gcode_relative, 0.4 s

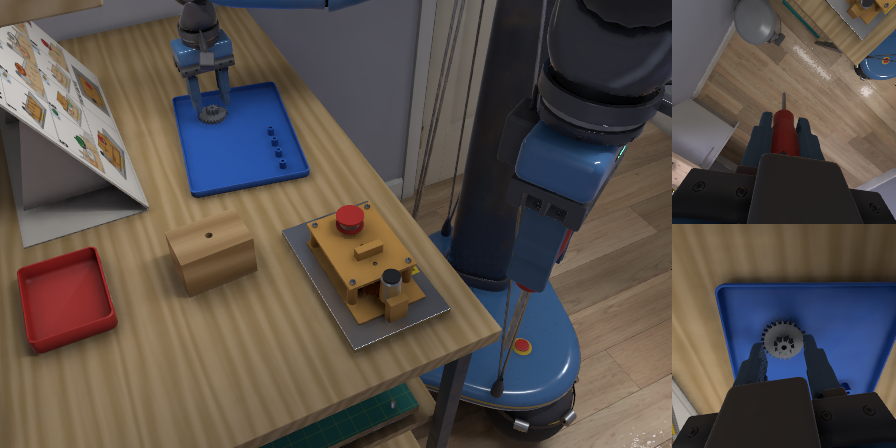R 196 -530 40, 0 1 -100, -72 69 0, 42. L 695 51 363, 6 -2 -100, -96 26 -7, 27. Base. Camera 1045 14 723, -66 -23 -72, -34 94 0

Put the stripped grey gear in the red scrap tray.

T1 G91 G1 X0.5 Y-0.8 Z-11.1
T2 G91 G1 X0.0 Y0.0 Z0.0 A0.0 B0.0 C0.0 S0.3
